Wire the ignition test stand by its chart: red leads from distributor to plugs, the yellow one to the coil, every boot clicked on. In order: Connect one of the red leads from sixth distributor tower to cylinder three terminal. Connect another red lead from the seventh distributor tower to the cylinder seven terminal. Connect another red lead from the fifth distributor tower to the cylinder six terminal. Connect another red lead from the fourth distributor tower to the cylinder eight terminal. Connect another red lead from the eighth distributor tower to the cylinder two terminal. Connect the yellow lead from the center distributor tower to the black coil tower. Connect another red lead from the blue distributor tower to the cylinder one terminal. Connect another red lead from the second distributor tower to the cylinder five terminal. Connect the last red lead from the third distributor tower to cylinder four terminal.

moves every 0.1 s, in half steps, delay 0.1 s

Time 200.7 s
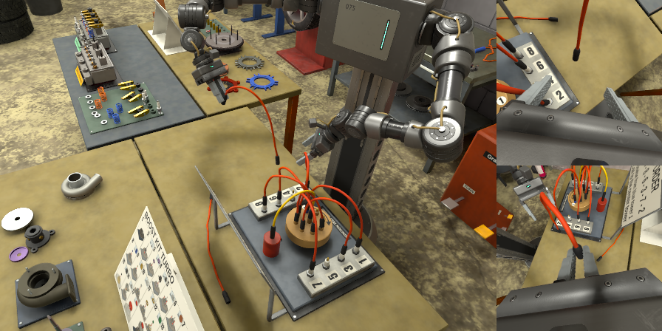C543 R482672522548575455439491421015e466615614 L552720509442579521530498595099e634653448

L473522500500502498460
L455538500497502497460
L440546499495504495460
L437542503497504495472
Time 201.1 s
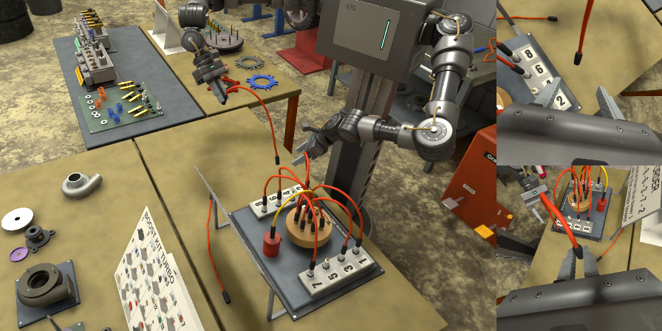C543 R482672522547575455439491421015e466615614 L546725509443580520532498595061e630655450

L442530507
L448518514
L450508517e451500527
L458502515498500500500e458494522
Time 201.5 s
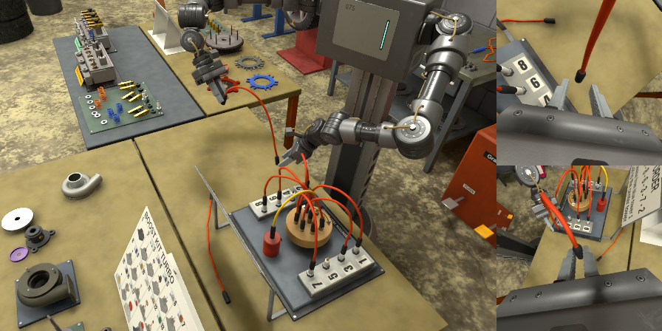C543 R482672522548575455439491421015e466615614 L534731511445581521533498594040e620658456

L469500509e471496517
hold
hold
hold
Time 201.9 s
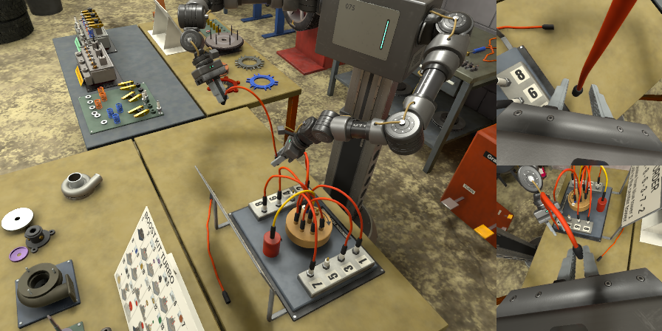C543 R482672522548575455439491421015e466615614 L528732513445581520533499594040e613657460

L502500500500500500460
L500500502
hold
hold
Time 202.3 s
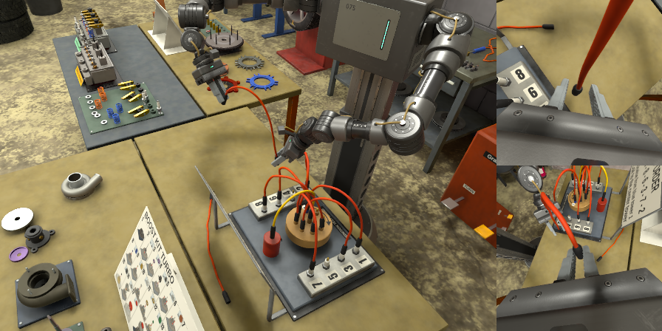C543 R482672522548575455439491421015e466615614 L529732513445581520533499594040e613658460

hold
hold
hold
hold
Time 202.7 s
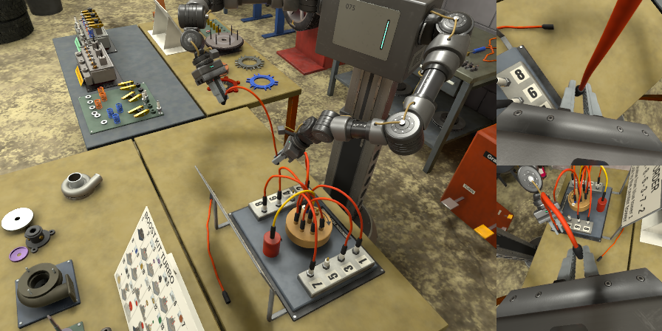C543 R482672522548575455439491421015e466615614 L529732513445581520533499594015e613658460

hold
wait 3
R511500495500504500500 L499482496
R526504490500508500500 L498462490
R548506483502514500500 L496432482
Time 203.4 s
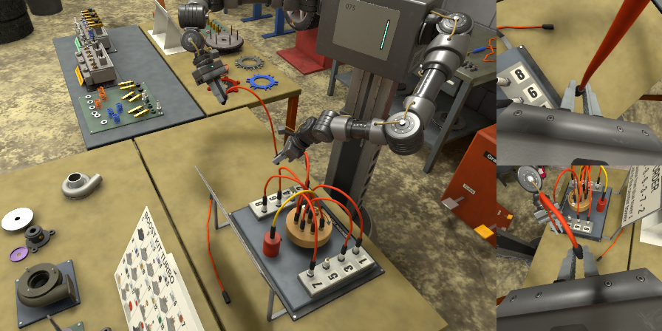C543 R482672521547575454439491422015e466616614 L529731513445581520533499594015e613657460

R564508476502520502500 L496410474
R576510471502524502500 L500398463500498502500e502428465
R579510468500524502500e501512485 L504402454e510426463
R579510468500524502500 L510408441500496502500e522430462
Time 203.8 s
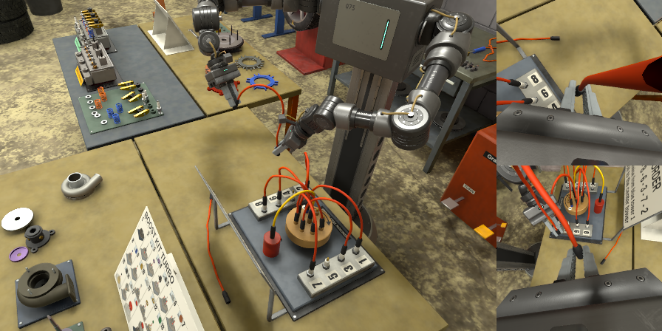C543 R494674517540577450429491430015e466619614 L528714508445581520533500594015e613647454

R577508467500524502500 L512418434500496502500e535438462
R575508467500522500500 L517426427502496502500
R574508465500522500500 L520434424502494502500
R574506463500522500500 L523440417501494504500
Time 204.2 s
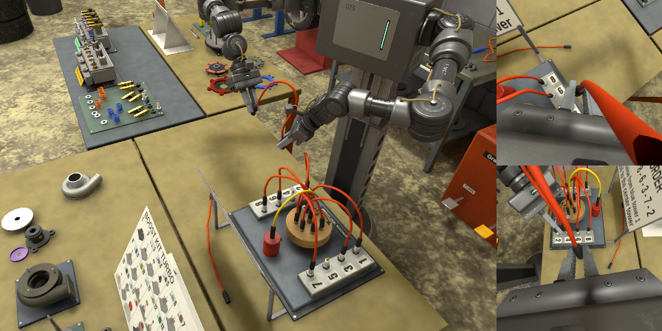C543 R509675510531577444419491443015e467621607 L530697495443580519530499595015e620634446

R575506459498524500500 L524442413499494504500
R578504454498524500500 L527446410501494504500
R578502452498522500500 L529450410501494504500
R577500448498522500500 L531460407501494504500e565468480
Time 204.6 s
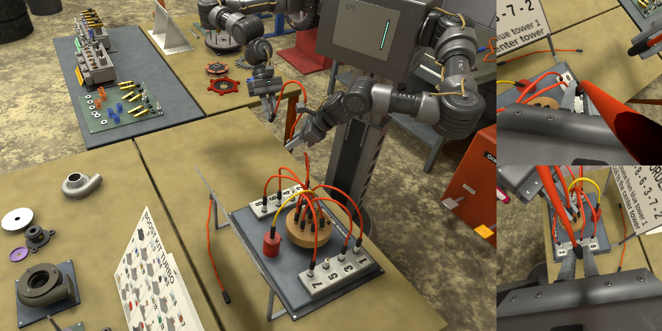C543 R525677502521577439410491457015e470624591 L535685478440578517526500597015e632626440

R576500446498522500500 L530464403501494504500
R578498446496524499500e558480381 L532472401
R578498446496524499500 L531480399500496502500
R576500444496522499500 L533488399501496504500
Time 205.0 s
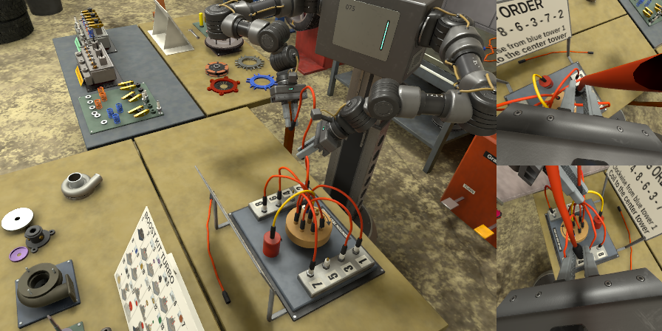C543 R540677492511575435405490472015e479622568 L541678458438577515523499597015e645621437

R576502444496522499500 L533492397501494504500
R572508445496520499500 L533498397
R568514446494520499500e590488415 L533506399500496502500
R559526450493518497500e582496435 L532520405500496502500
